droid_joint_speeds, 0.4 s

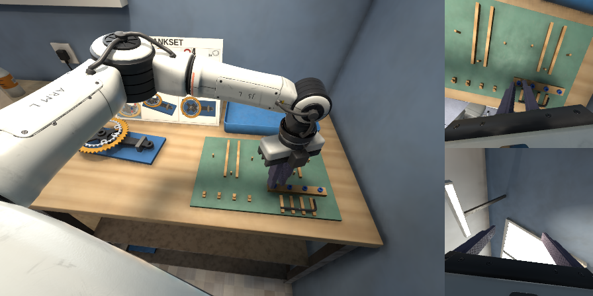R joints 167 -6 145 8 90 57 -124, 385 -15 1883, 63 71 32, 44 2 -90, 128. L joints 91 11 -100 85 -88 80 112, 460 1 910, 0 0 -100, 62 -79 0, 20. Torso joints 391. Base. Head 22 48. Camera 143 30 1359, 62 26 -74, 38 -92 0

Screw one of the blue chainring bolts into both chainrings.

[0.00, 0.00, 0.00, 0.00, 0.00, 0.00, 0.00, 0.00, -0.05, -0.01, -0.03, -0.02, -0.04, -0.05, -0.01, 0.84, 0.000, 0.000, 0.000, 0.000, 0.00, 0.00]
